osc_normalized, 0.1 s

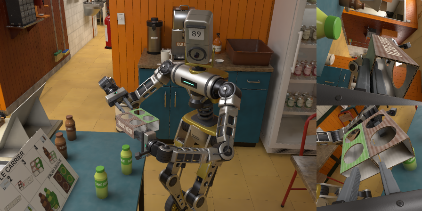R 432 -114 1062, -2 91 -42, 95 -10 -28, 35. L 488 37 1011, -4 -100 0, -3 0 100, 2. Base. Camera 1194 1021 1744, -58 -68 -44, -76 65 1

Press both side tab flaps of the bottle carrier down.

[0.018, 0.031, -0.023, -0.067, -0.187, 0.033, 0.37, 0.005, -0.001, 0.002, -0.006, -0.048, 0.000, 1.00, 0.000, 0.000, 0.000]
